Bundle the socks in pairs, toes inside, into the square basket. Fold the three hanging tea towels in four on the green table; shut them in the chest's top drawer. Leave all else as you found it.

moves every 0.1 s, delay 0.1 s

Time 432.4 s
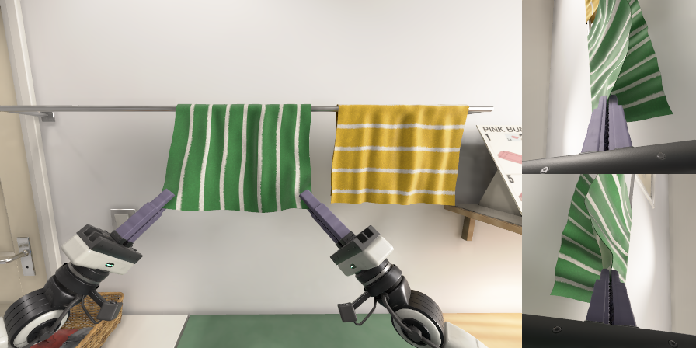C508 R524521357443440556499432426002e609589267 L450521357558440555501568574002e374573256 E500508

R499494495496500500500 L499494495496500500500e499505493
R498487488492499500500 L500489489492500500500e493497487
R499484483490499500500e439552494 L500485485490500500500
R502485483489500500500e436539499 L500484485489500500500
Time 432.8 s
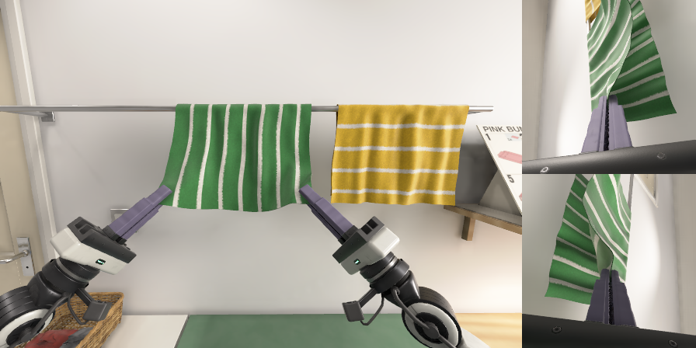C508 R523516352442446561500425434002e595603265 L450517353558446561501575566002e371572251 E500508

R504486486487501500500e449518507 L501484485488500501500
R504485486486500500500e466503515 L502484484487500501500
R503484485486500500500e478492521 L502484483487501500500
R501484485486500500500 L501485484486500500500
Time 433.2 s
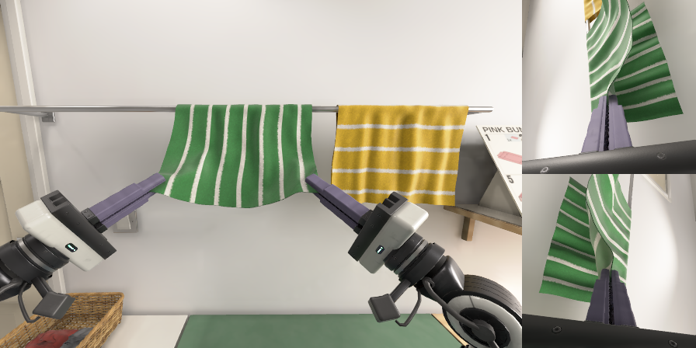C508 R525510345443459571500413450002e578606271 L451510346558459570501587550002e374579249 E500508

R501485486486500500500 L500485485486499500500
R502486486485500500500 L500486486486500500500
R502487487485500500500 L500487487485500500500
R501488488485500499500 L500488488485500500500
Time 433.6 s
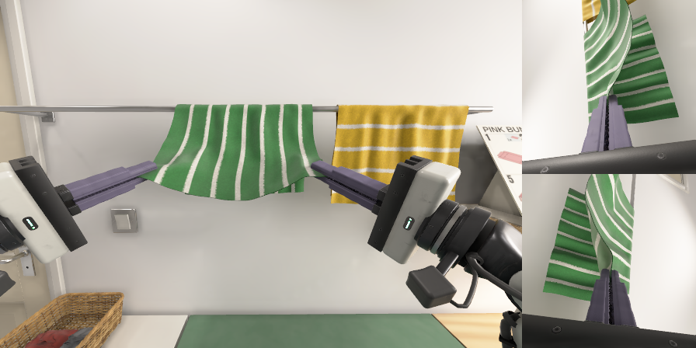C508 R526503339443476579500404471002e577594284 L451503340558476578500596529002e374575254 E500508

R501489490485500499500e502458527 L501489490486500501500
R501491490485500500500e500458523 L501490490486500501500
R502492491486500500500e501459519 L500490491486500500500
R502492492487500499500e506460515 L500491492486500500500
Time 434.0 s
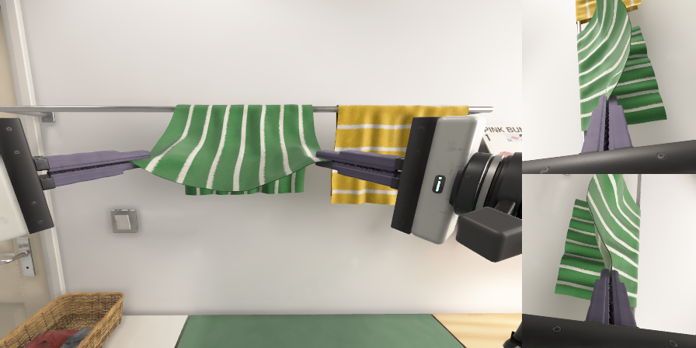C508 R526499334443494582500400493002e578575294 L451499335558494581500600507002e371562258 E500508

R502492493487500500500e515459509 L501493492487500500500
R502493493487500500500e519462505 L502493493488500500500
R502495494489500499500e516467502 L501494494489500500500
R501496495490500500500e516471499 L501496496490500500500
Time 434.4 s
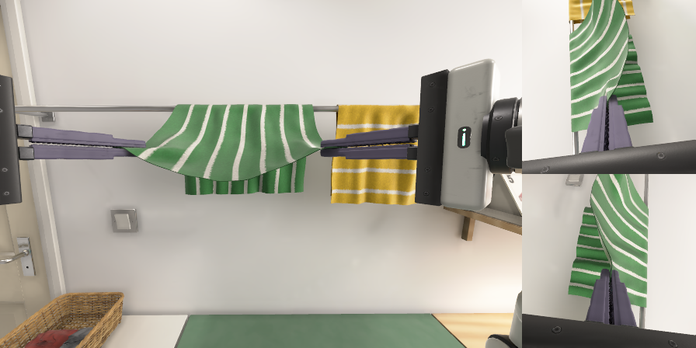C508 R527496331444510582500401512002e585558297 L451495332558510581500599488002e373552264 E500508

R500497497493499500500e510482499 L501498498493500500500
R501499499
hold
hold
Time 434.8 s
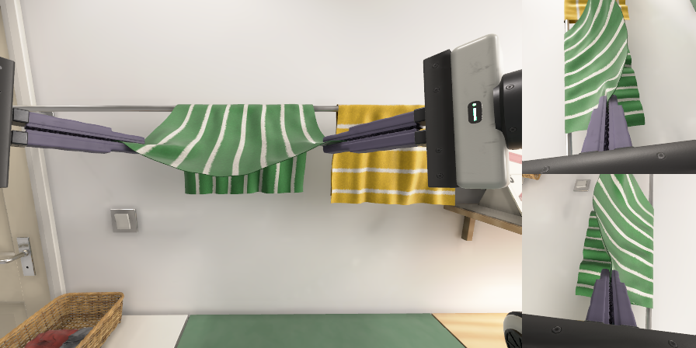C508 R527495331443515581500402518002e587554296 L452495331558515580500598482002e374549266 E500508

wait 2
B498500500
B492500500
B481500500
B469500501
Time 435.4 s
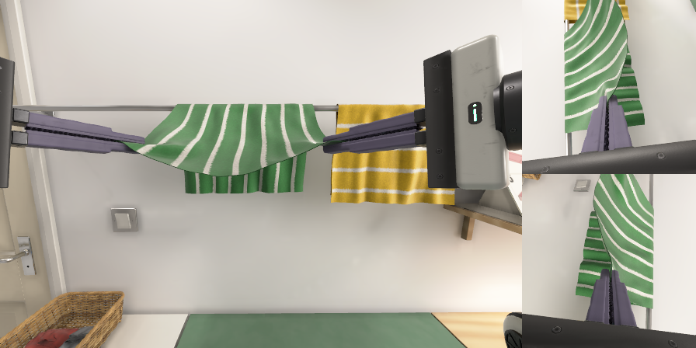C509 R527495331443515581500402518002e587554294 L452495331558515580500598482002e374549264 E500508

L500498496 B459500501
B451500501
B445500501
B440500501
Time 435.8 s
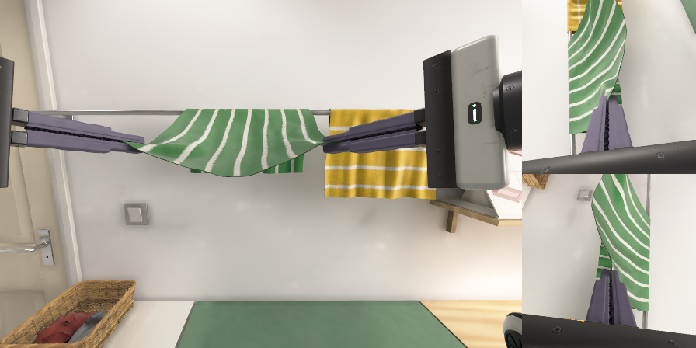C508 R527495331443515581500402518002e587554293 L452495331558515580500598482002e374549263 E500508

B437500501
B436500501
B437500501
B440500501
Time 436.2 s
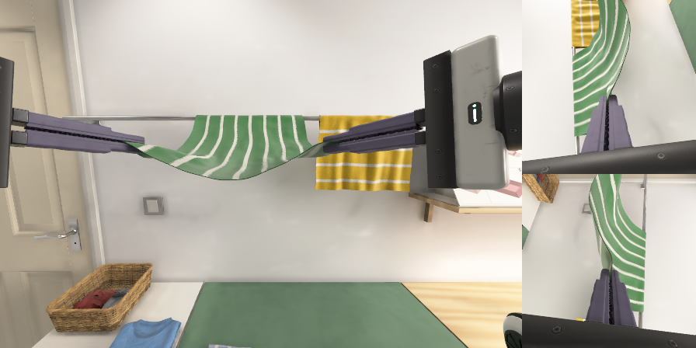C508 R527495331443515581500402518002e587554293 L452495331558515580500598482002e374549263 E500508

B445500501
B452500501
B461500501
B470500500
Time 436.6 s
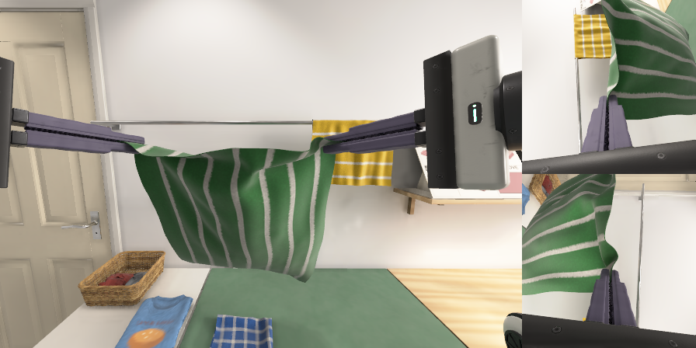C508 R527495331443515581500402518002e587554295 L452495331558515580500598482002e374549265 E500508

B480500500
B491500500
hold
hold
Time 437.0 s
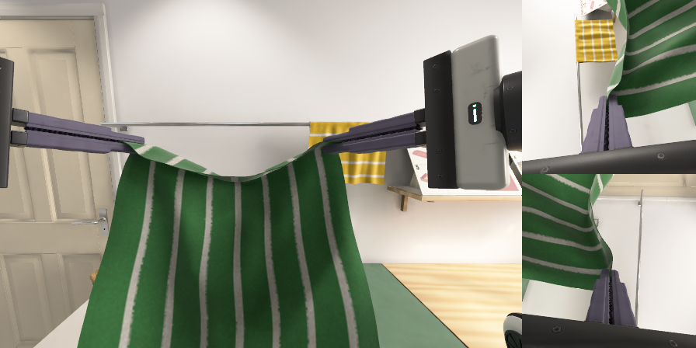C508 R527495330443515581500402518002e587554297 L452495331558515580500598482002e374549267 E500508

hold
hold
hold
hold
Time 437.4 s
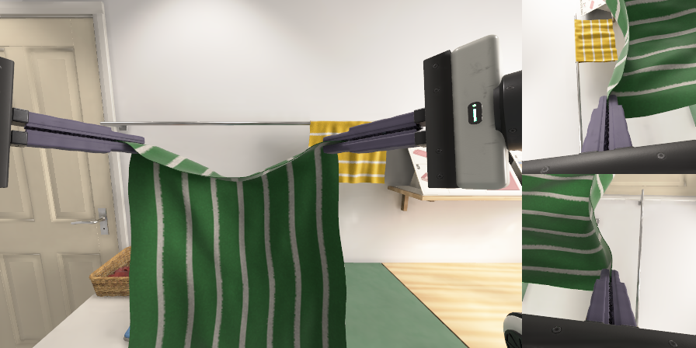C508 R527495331443515581500402518002e587554297 L452495331558515580500598482002e374549266 E500508

hold
E500510
E500535
E500566
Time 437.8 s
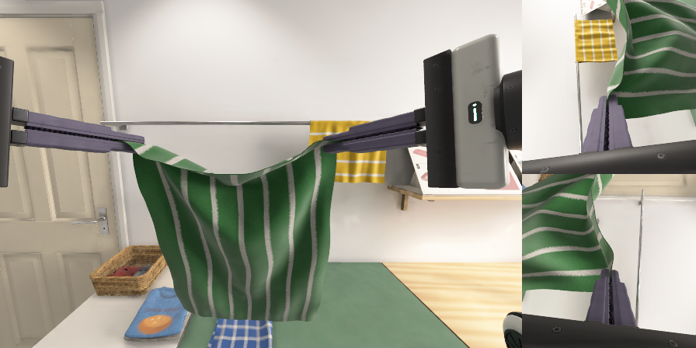C510 R527494331443515581500402518002e587553297 L452494331558515580500598482002e374548266 E500509

E500588
E500590
E500569
hold
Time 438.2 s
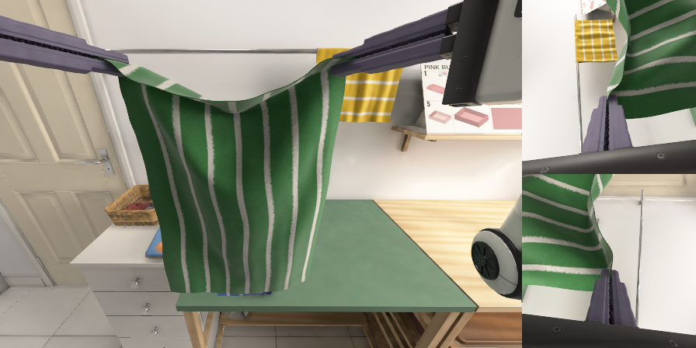C530 R528487333443515581500402518002e587546298 L452487333558515580499598482002e374541269 E500530

hold
hold
hold
hold
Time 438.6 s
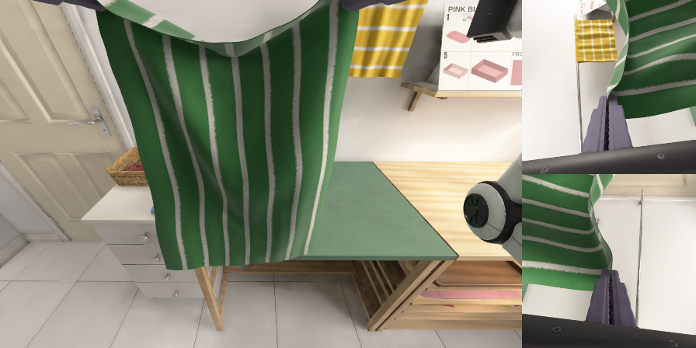C535 R528486333443515581500402518002e587545299 L452486334558515580499598482002e374539270 E500535

hold
hold
hold
B500500505
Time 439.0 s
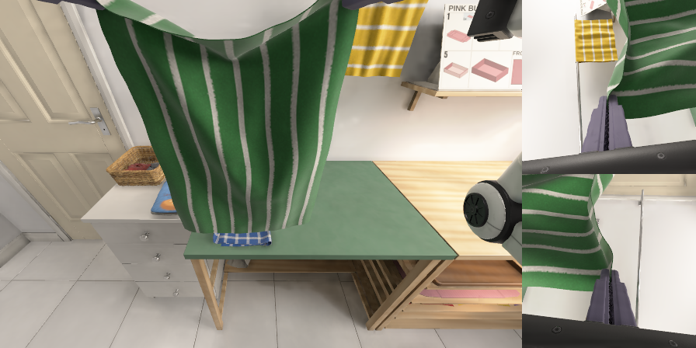C535 R528486333443515581500402518002e587545299 L452486334558515580499598482002e374539270 E500535

B500500514
B500500524
R499500500 B500500533
R499500500 L499500499 B500500542
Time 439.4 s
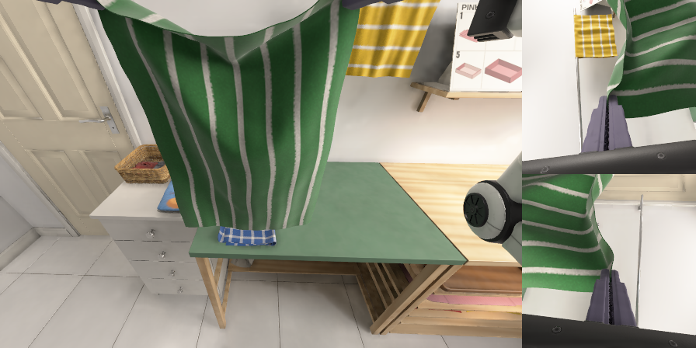C535 R528486333443515581500402518002e586545300 L452486334558515580499598482002e374539268 E500535

R499500500 B500500551
L499500500 B500500558
L499500500 B500500564
B500500569
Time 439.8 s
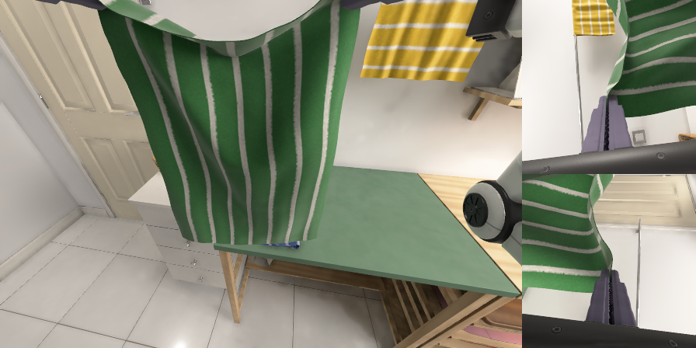C535 R527486334443515581500402518002e585545301 L452486334558515580500598482002e373540266 E500535

R499500500 B500500573
B500500576
L499500500 B500500578
B500500578
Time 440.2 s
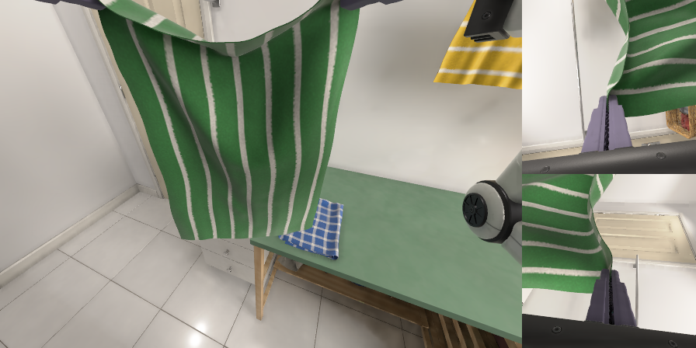C535 R527486334443515581500402518002e585545302 L452486334558515580500598482002e373540266 E500535

B500500577
B500500575
B500500572
B500500568
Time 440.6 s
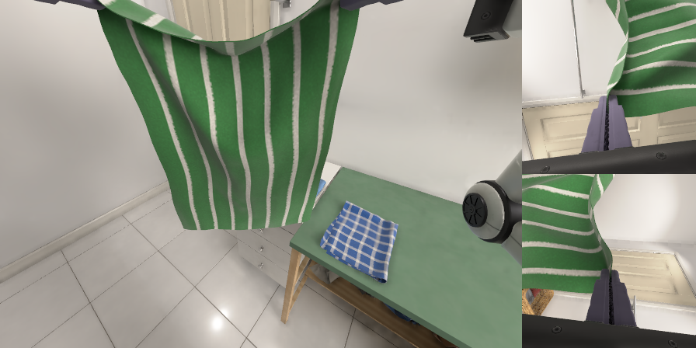C535 R527486334443515581500402518002e585545301 L451486334558515580500598482002e373540266 E500535

B500500562
B500500555
L501500500 B500500548
B500500540
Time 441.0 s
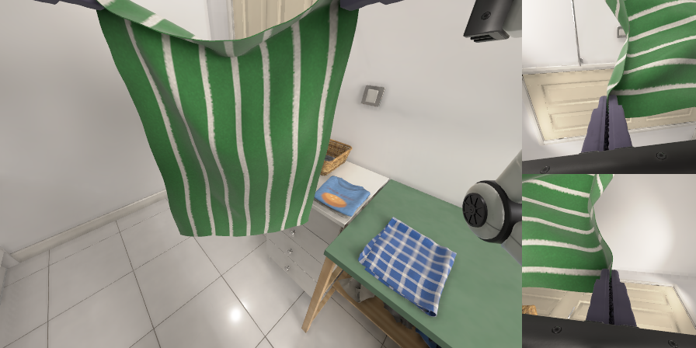C535 R527486334443515581500402518002e586545301 L452486334558515580500598482002e373540267 E500535

R501499499 B500500531
L501499500 B500500521
R502500500 B500500512
L502500501 B498500504
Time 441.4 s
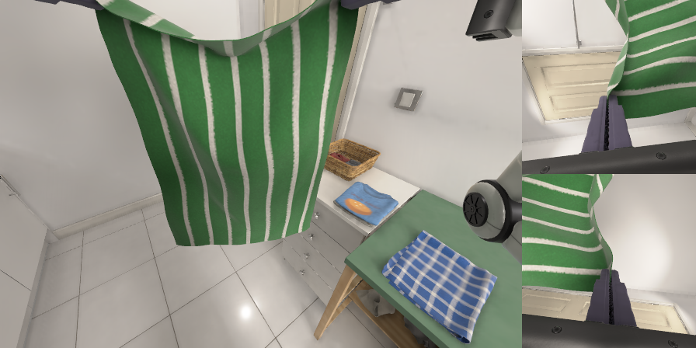C535 R527485333443515581500402518002e587545299 L452485334558515580500598482002e374539269 E500535

B490500500
B478500499
B466500499
B456500500
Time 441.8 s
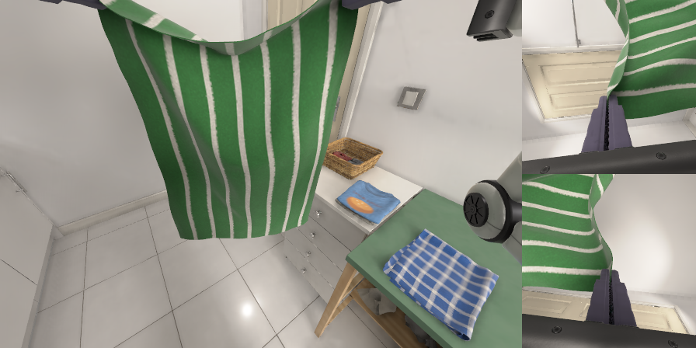C536 R528486334443515581500402518002e587545296 L452486335558515580499598482002e374539267 E500535

B448500500
B442500500
B438500499
B437500499
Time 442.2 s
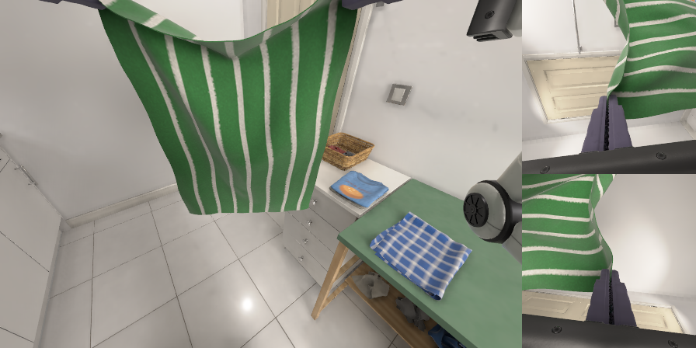C535 R528486334443515581500402518002e587545295 L452486335558515580499598482002e374539266 E500535

B439500500
B443500500
B449500499
B458500499
